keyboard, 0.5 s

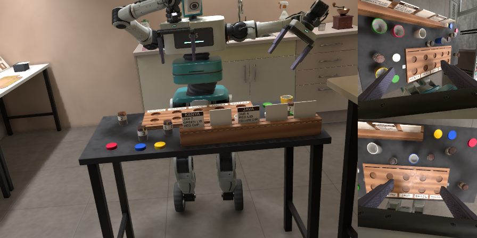R -35 322 1561, 0 100 0, -100 0 9, 128. L 432 369 1573, -63 77 -6, -77 -63 -11, 128. Base. Camera 642, -4 36 93, 99 10 0

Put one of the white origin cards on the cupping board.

L> a52 f42 s29 k8 e16 j7
